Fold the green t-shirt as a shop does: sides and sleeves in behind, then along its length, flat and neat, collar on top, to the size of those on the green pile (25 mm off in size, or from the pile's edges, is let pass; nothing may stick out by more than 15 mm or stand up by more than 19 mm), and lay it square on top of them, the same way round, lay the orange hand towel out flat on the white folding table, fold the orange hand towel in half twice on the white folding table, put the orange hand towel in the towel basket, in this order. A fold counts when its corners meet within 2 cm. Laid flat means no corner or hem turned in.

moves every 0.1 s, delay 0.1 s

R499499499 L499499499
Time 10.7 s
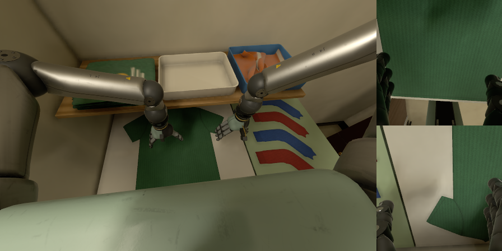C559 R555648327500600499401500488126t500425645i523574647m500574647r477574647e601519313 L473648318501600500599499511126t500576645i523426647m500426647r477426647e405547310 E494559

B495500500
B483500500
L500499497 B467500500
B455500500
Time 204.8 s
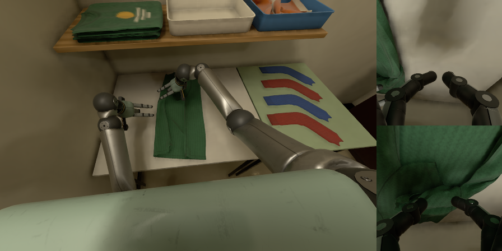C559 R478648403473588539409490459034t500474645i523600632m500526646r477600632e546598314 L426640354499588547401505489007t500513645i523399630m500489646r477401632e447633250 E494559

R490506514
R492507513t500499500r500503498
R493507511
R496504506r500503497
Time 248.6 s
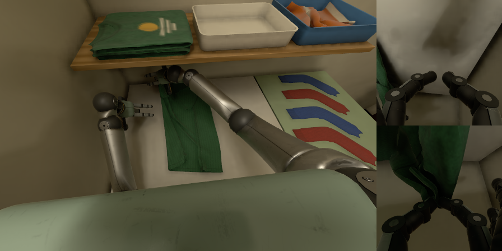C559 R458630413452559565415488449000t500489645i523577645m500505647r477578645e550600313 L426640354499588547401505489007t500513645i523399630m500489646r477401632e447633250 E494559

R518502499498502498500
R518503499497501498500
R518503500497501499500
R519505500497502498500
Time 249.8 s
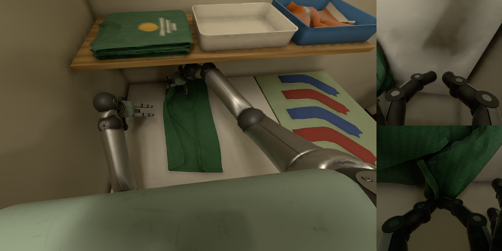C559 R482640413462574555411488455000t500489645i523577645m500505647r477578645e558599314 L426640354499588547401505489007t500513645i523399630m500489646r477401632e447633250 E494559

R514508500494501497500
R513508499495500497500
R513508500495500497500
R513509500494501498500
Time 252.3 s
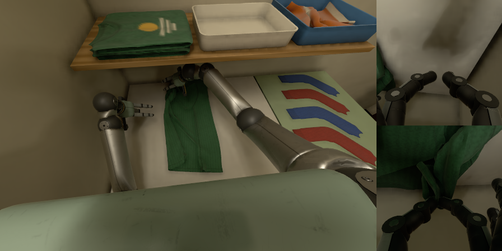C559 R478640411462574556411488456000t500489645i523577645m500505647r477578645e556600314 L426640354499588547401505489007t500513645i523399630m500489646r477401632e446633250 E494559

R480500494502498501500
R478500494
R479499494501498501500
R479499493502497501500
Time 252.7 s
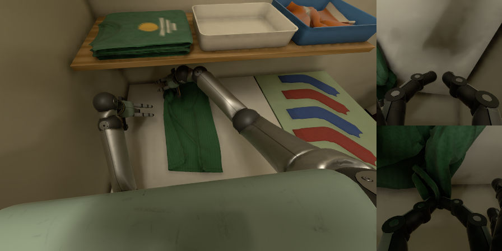C559 R470640410460573556412488454000t500489645i523577645m500505647r477578645e553600313 L426640354499588547401505489007t500513645i523399630m500489646r477401632e447633250 E494559

R480500492
R482501493501498500500
R484501494499498500500
R485502493498498500500
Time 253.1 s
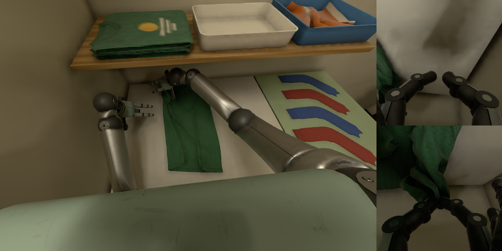C559 R460641407458572555414488450000t500489645i523577645m500505647r477578645e548600313 L426640354499588547401505489007t500513645i523399630m500489646r477401632e447633250 E494559

R487505493497498499500
R488508494497498499500
R489510495497499499500
R490511494496499499500
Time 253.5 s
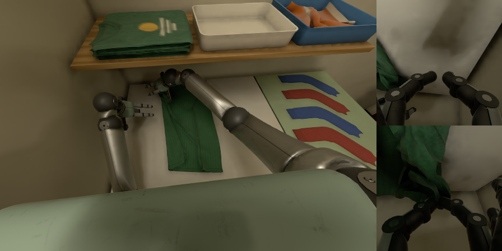C559 R455644405457574551415487449000t500489645i523577645m500505647r477578645e544598314 L426640354499588547401505489007t500513645i523399630m500489646r477401632e447633250 E494559

R492512494496498499500
R492513494497498499500
R494514494497499499500
R494513494497499500500
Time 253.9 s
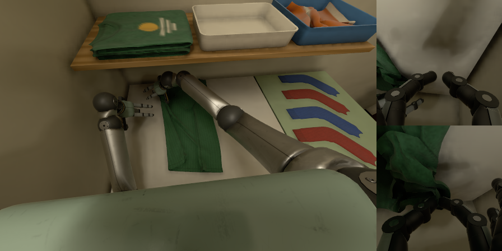C559 R451651402458578546416485448000t500489645i523577645m500505647r477578645e537596314 L426640354499588547401505489007t500513645i523399630m500489646r477401632e447633250 E494559

R497507497
hold
R501498499
hold
hold
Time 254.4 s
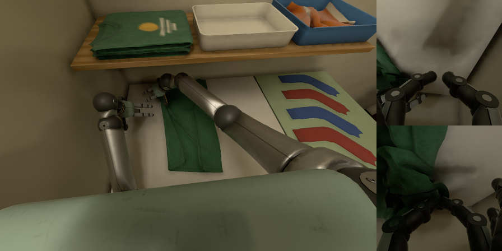C559 R450653402457579544416484448000t500489645i523577645m500505647r477578645e536595314 L426640354499588547401505489007t500513645i523399630m500489646r477401632e447633250 E494559

R501499499t500531480i500501499m500456464r500501500
Rt500518489i500510495m500473481r500509496
Rt500498498i500517491m500501496r500515492
Rt500488500i500520488m500516500r500518489
Rt500486500i500515489m500518500r500515489
Rt500486501i500510492m500517501r500512491
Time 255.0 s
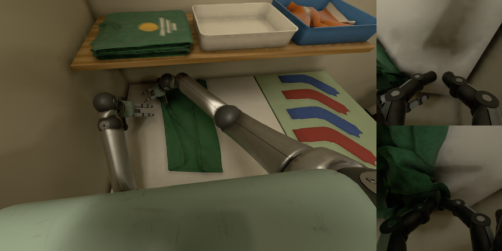C559 R450653402457579544416484448009t500485644i523595636m500512645r477593637e536595314 L426640354499588547401505489007t500513645i523399630m500489646r477401632e447633250 E494559

Rt500493501i500506495m500507501
Rt500498500
Rm500499500r500501499
Rt500501500m500499500
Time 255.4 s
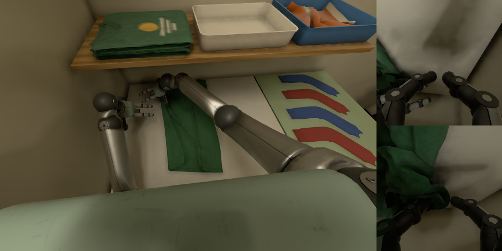C559 R450653402457579544416484448029t500476645i523603629m500523646r477602629e536595314 L426640354499588547401505489007t500513645i523399630m500489646r477401632e447633250 E494559

Rm500499500
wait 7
R502489497501500500500
R503479495502500500500
R504477494502500500500
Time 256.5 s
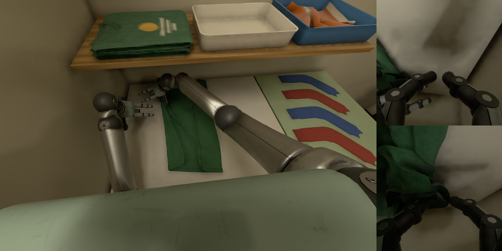C559 R451650401457578545416485448028t500476645i523603629m500522647r477603629e538596313 L426640354499588547401505489007t500513645i523399630m500489646r477401632e447633250 E494559

R505480493502500500500
R506486492502500499500
R508493491501501499500e506509495
R510497488500501499500
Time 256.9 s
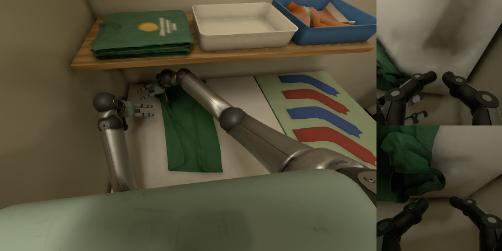C559 R452643399458577547416487447028t500476645i523603629m500522647r477603629e541598313 L426640354499588547401505489007t500513645i523399630m500489646r477401632e447633250 E494559

R511498486499501499500
R513497484499502499500
R516497482
R518498481500501499500
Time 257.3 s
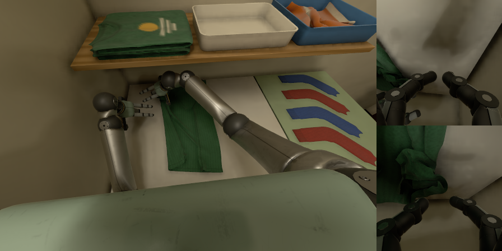C559 R458642392460578548415488449028t500476645i523603629m500522647r477603629e547606309 L426640354499588547401505489007t500513645i523399630m500489646r477401632e447633250 E494559

R520499480500501498500
R520499479499502499500
R520499478499502499500
R520499479499501499500
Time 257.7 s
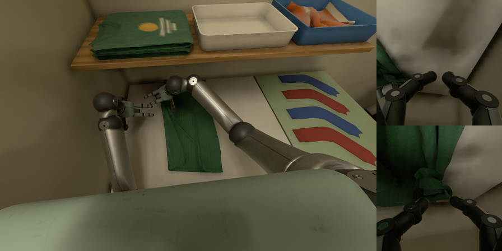C559 R466642384462579548413489451028t500476645i523603629m500522647r477603629e553612303 L426640354499588547401505489007t500513645i523399630m500489646r477401632e447633251 E494559

R520499479499501499500
R521499479499501499500
R519499480
R511499488500501499500
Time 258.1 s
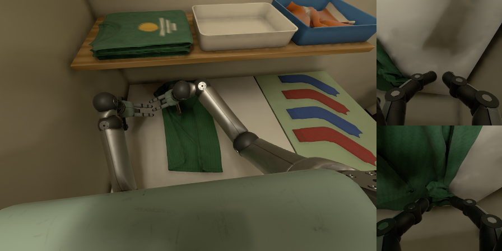C559 R474642376464580548413489452028t500476645i523603629m500522647r477603629e556617298 L426640354499588547401505489007t500513645i523399630m500489646r477401632e447633251 E494559

R504500496
hold
hold
hold
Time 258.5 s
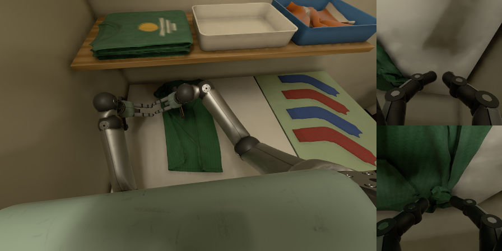C559 R477642373465580548412490453028t500476645i523603629m500522647r477603629e557619295 L426640354499588547401505489007t500513645i523399630m500489646r477401632e447633251 E494559

R500498499
R499499502499500500500t500503500m500496500 L500499497
R497500508498501500500t500505500m500495500 L500499495
R494501513498501499500m500495500 L500499494
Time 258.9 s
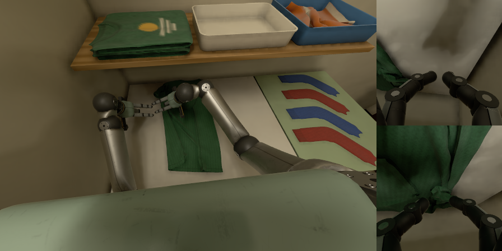C559 R476642375465581547412489454024t500478645i523603629m500520647r477603629e555618297 L426640353499588547401505489007t500513645i523399630m500489646r477401632e447633250 E494559

R493501514497501499500t500505500m500495500 L501499493
R493501513497502499500t500505500m500495500 L501499492
R493502511497502500500t500505500m500495500 L501499492
R492503510497502500500t500505500m500495500 L500499491
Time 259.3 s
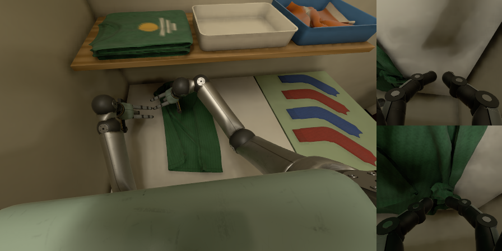C559 R473644381468584544411488456013t500483645i523603629m500514647r477603629e551613302 L426640350499588547401505489007t500513645i523399630m500489646r477401632e448634248 E494559

R491503509497502499500t500505500m500495500 L500499491
R488504506498502499500t500503499m500495498 L501499491
R486504504498502499500t500511495i500496504m500483492r500496504 L501499490
R483505501498502499500t500502500i500499500m500499500r500499500 L501499490
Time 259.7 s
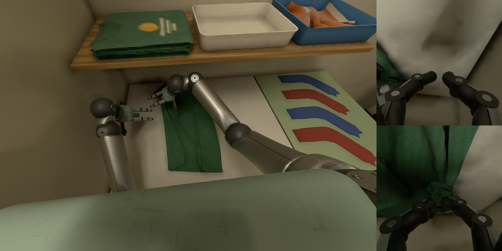C559 R468646384470586542409488460000t500489644i523602630m500506645r477602629e546609305 L426640346499588547401505489007t500513645i523399630m500489646r477401632e449634244 E494559

R480506500499503500500t500505499i500498502m500493498r500498502 L500499490
R480508500499503500500t500504499i500494505m500494498r500494505 L500499490
R482507500499502499500t500498501i500502498m500503501r500502498 L500499491
R488508499499502499500t500498501m500505502 L501499491
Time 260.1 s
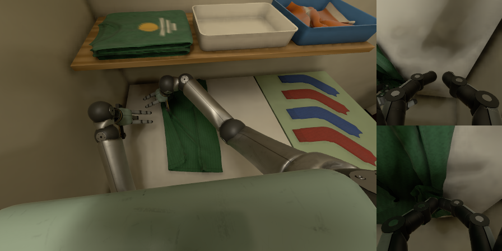C559 R459650385473587541408488464000t500490644i523598633m500505645r477598633e540606307 L426640342499588547401505489007t500513645i523399630m500489646r477401632e451634241 E494559

R493508499499502500500 L501499491
R497510499 L501499492
R500511499 L501499492
R501513499 L501499493
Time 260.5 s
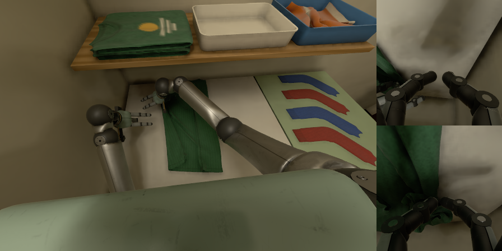C559 R457654385474588540407488465003t500489645i523602629m500509647r477602629e538605307 L426639340499588547401505489007t500513645i523399630m500489646r477401632e452635239 E494559

R501513499 L501499493
R501510499 L501499494
hold
R501500499
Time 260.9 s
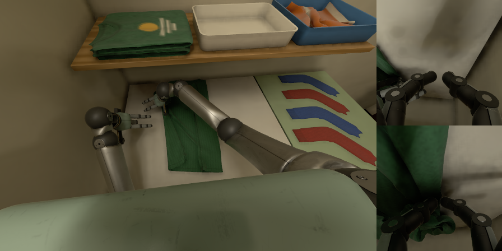C559 R457659385474588540407488465003t500489645i523602629m500509647r477602629e539606307 L426639337499588547401505489007t500513645i523399630m500489646r477401632e453635237 E494559

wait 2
R500499499
R500500499
hold
R500500500
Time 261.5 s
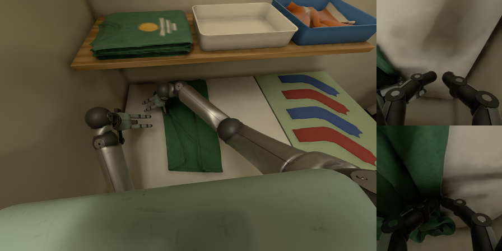C559 R457659385474588540407488465003t500489645i523602629m500509647r477602629e539606307 L426639337499588547401505489007t500513645i523399630m500489646r477401632e453635237 E494559

R500500500
hold
R500500499
hold
hold
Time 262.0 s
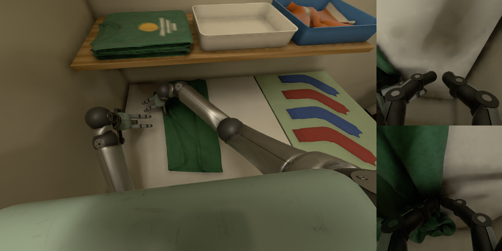C559 R457660385473588540407488465003t500489645i523602629m500509647r477602629e539605307 L426639337499588547401505489007t500513645i523399630m500489646r477401632e453635237 E494559

R501499499
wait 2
R501500500
hold
R500500500
hold
R500500499
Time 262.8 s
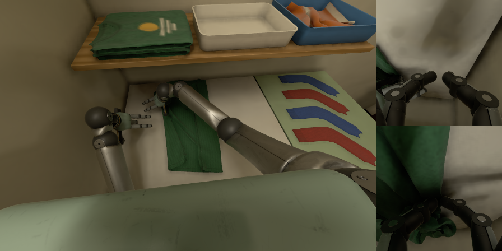C559 R457660385474588540407488465003t500489645i523602629m500509647r477602629e539605307 L426639337499588547401505489007t500513645i523399630m500489646r477401632e453635237 E494559

hold
hold
hold
R500500500
R500501500
hold
hold
Rt500500501
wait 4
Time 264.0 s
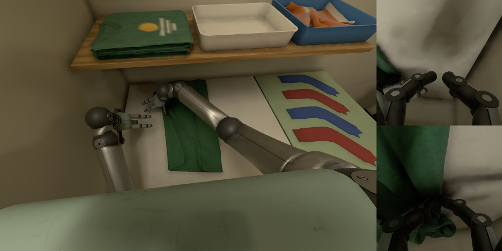C559 R457660386474588540407488465002t500490645i523602629m500509647r477602629e539605308 L426639337499588547401505489007t500513645i523399630m500489646r477401632e453635237 E494559

R498501499
R495500498t500499500
R494500498
R494500499t500498500
R493499499
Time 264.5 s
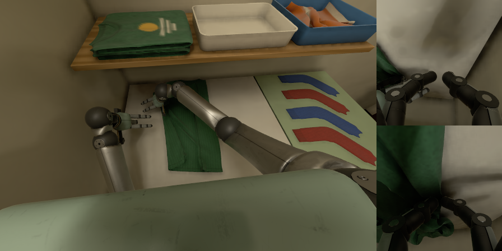C559 R455660385474588540407488465002t500489645i523602629m500509647r477602629e537604308 L426639337499588547401505489007t500513645i523399630m500489646r477401632e453635237 E494559

R493499498
R493499498
R494499498
R494499498
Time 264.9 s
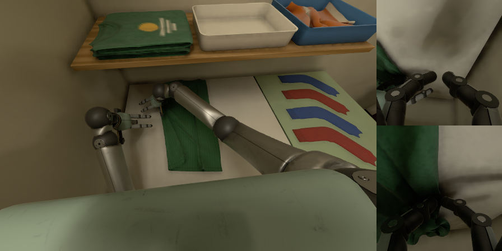C559 R452660385474588540407488465003t500488645i523602629m500509647r477602629e535603308 L426639337499588547401505489007t500513645i523399630m500489646r477401632e453635237 E494559

R494499498
R496499499
Rt500501500
hold
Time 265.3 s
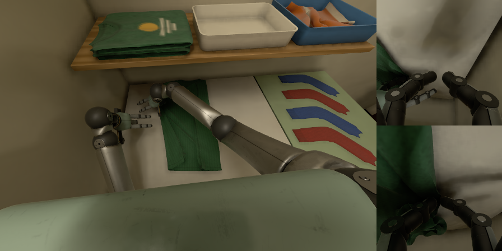C559 R449660384474588540407488465003t500488645i523602629m500509647r477602629e533602308 L426639337499588547401505489007t500513645i523399630m500489646r477401632e453635237 E494559

hold
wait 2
R501493499500499500500t500498500m500503500
R502488499t500493500m500507500
R503485500500498500500t500490500m500510500
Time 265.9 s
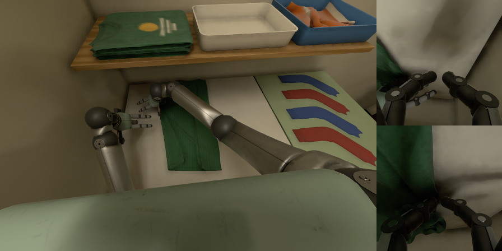C559 R450658384473588540407488464007t500487645i523602629m500512647r477602629e533602308 L426639337499588547401505489007t500513645i523399630m500489646r477401632e453635237 E494559

R504486500
R504489500500499500500
R506493500500499500500
R509494501
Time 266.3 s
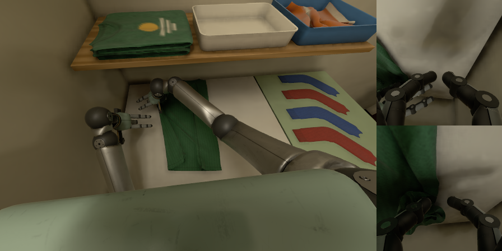C559 R451653385472588539408488462023t500479645i523602629m500519647r477602629e534602308 L426639337499588547401505489007t500513645i523399630m500489646r477401632e453635237 E494559

R511495503
R513497504
R515498504
R515498505
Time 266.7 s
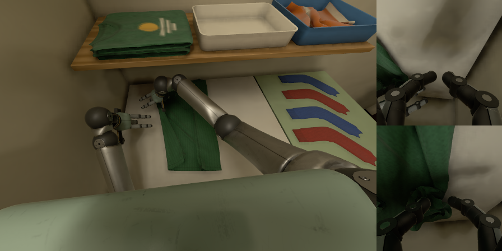C559 R457652387472588539408488462023t500478645i523602629m500520647r477602629e538603309 L426639337499588547401505489007t500513645i523399630m500489646r477401632e453635237 E494559

R514498504
R509498503
hold
hold
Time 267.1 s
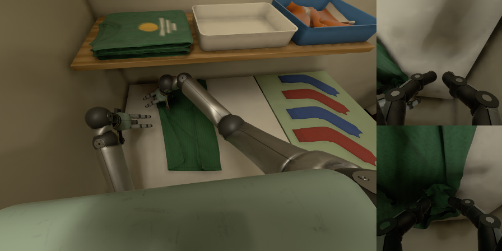C559 R460652388472588539408488462023t500478645i523602629m500520647r477602629e540603309 L426639337499588547401505489007t500513645i523399630m500489646r477401632e453635237 E494559

hold
R501502500t500502500m500498500
R501506501t500503499i500499501m500495499r500499501
R500509501t500502500i500500501m500499500r500500501
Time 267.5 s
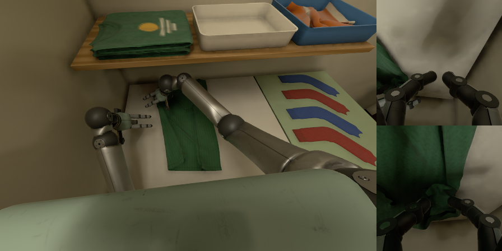C559 R460653388472588539408488462022t500479645i523602629m500519647r477602629e540603309 L426639337499588547401505489007t500513645i523399630m500489646r477401632e453635237 E494559

R500509501
R500509502
R500509502
R499508501
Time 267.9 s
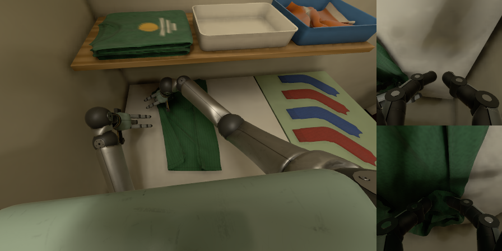C559 R460658390472588539408488462020t500480645i523602629m500518647r477602629e539603309 L426639337499588547401505489007t500513645i523399630m500489646r477401632e453635237 E494559

R499506501
R500503500
hold
hold
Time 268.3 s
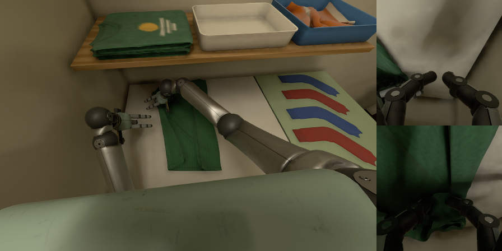C559 R459660390472588539408488462020t500480645i523602629m500518647r477602629e539602310 L426639337499588547401505489007t500513645i523399630m500489646r477401632e453635237 E494559

Rt500504500m500497500
R501500499t500505500m500495500
R500500500t500505500
R500501500t500505500m500495500
Rt500505500m500495500
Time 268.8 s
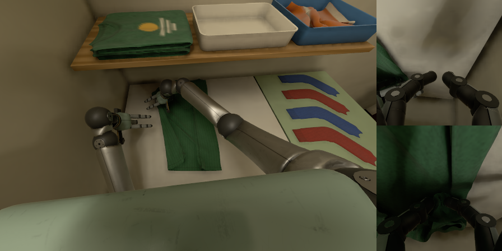C559 R459660390472588539408488462011t500485645i523602629m500513647r477602629e539602310 L426639337499588547401505489007t500513645i523399630m500489646r477401632e453635237 E494559

Rt500505500m500495500
R500500499t500505500m500495500
Rt500505500m500495500
R500500500t500505500m500494500
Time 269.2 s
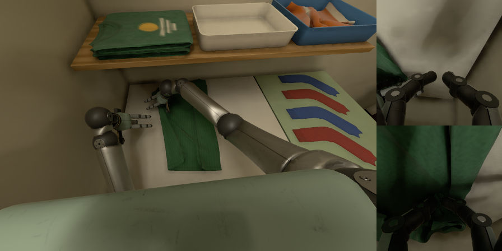C559 R459660391472588539408488462002t500489645i523602629m500509647r477602629e539602310 L426639337499588547401505489007t500513645i523399630m500489646r477401632e453635237 E494559

Rt500506500m500494500
Rt500506499m500492499
Rt500509496m500486494
Rt500522488i500496503m500467480r500496503
Rt500532479i500494505m500454464r500494505
Rt500535476i500494505m500451459r500494505
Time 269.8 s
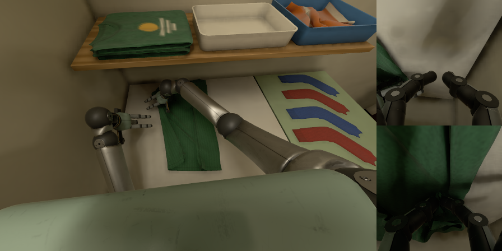C559 R459660391472588539408488462000t500491646i523600631m500508648r477600631e539602310 L426639337499588547401505489007t500513645i523399630m500489646r477401632e453635237 E494559

Ri500494505r500494505
Ri500494505r500494505
Ri500493505r500493505
Ri500493504r500493504
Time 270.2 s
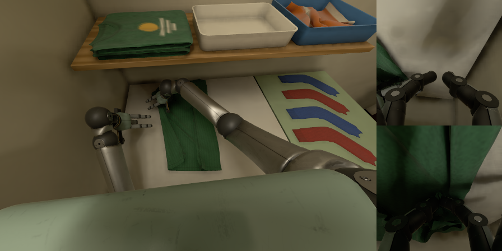C559 R459660391472588539408488462000t500491646i523593637m500508648r477593637e539602310 L426639337499588547401505489007t500513645i523399630m500489646r477401632e453635237 E494559

Ri500496503r500496503
Ri500495503r500495503
Ri500494503r500494503
Ri500498501r500498501
Ri500498501r500498501
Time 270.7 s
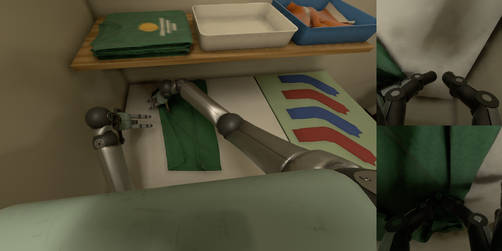C559 R459660391472588539408488462000t500491646i523585642m500508648r477585642e539602310 L426639337499588547401505489007t500513645i523399630m500489646r477401632e453635237 E494559

Ri500497502r500497502
Ri500497502r500497502
R501501499
hold
Ri500501499r500501499
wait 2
R501494499501500501500i500499500r500499500
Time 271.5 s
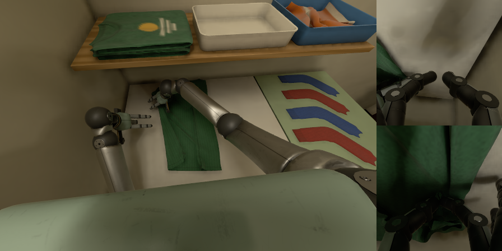C559 R459660391472588539408488462000t500491646i523582644m500508648r477582644e539602310 L426639337499588547401505489007t500513645i523399630m500489646r477401632e453635237 E494559

R502489499i500497501r500497501
R503486498501501501500
R504485498502501501500i500496501r500496501
R505487497502500501500
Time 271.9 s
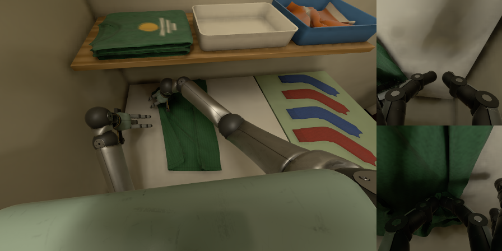C559 R460656390471587541408487463000t500491646i523580644m500508648r477580644e541603309 L426639337499588547401505489007t500513645i523399630m500489646r477401632e453635237 E494559

R507488497502500501500i500498501r500498501
R509490497502500501500
R512490497502499501500
R515492497502499501500
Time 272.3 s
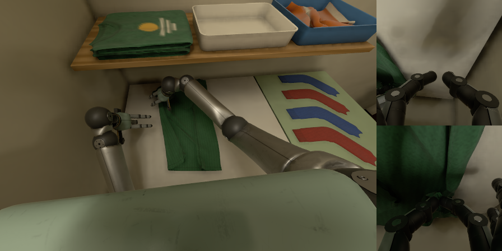C559 R463651389470585543408487462000t500491646i523578645m500508648r477578645e545606308 L426639337499588547401505489007t500513645i523399630m500489646r477401632e453635237 E494559

R516493496502499501500
R517494496502499501500
R518495495
R518496496502500500500
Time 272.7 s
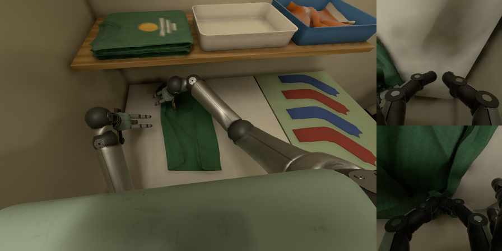C559 R470649388468583545409487460000t500491646i523577645m500508648r477577645e552609306 L426639337499588547401505489007t500513645i523399630m500489646r477401632e453635237 E494559

R516498496502499500500
R510499497
hold
hold
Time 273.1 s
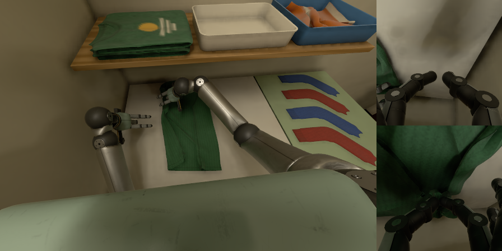C559 R475648387468582547410488459000t500491646i523577645m500508648r477577645e556611305 L426639337499588547401505489007t500513645i523399630m500489646r477401632e453635237 E494559

hold
hold
R501499499
R504499499
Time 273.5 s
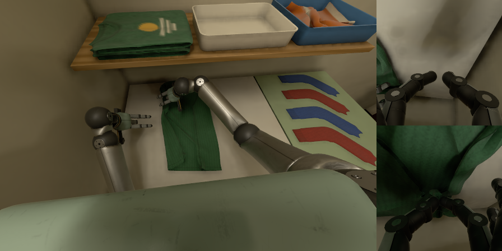C559 R475648387468582547410488459000t500491646i523577645m500508648r477577645e556611305 L426639337499588547401505489007t500513645i523399630m500489646r477401632e453635237 E494559

R508500498
R511500497501500501500
R513500496501499501500
R514499496
